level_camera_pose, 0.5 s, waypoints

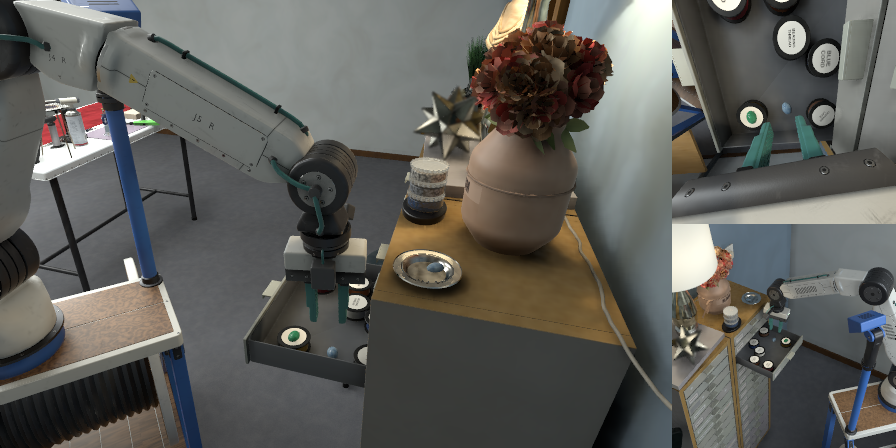R -3 437 528, 4 100 2, 99 -4 -11, 32. Camera 519, 1 47 88, 100 -2 0
R499609382504600502599496489032

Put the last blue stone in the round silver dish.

R499621382500600500600500492032
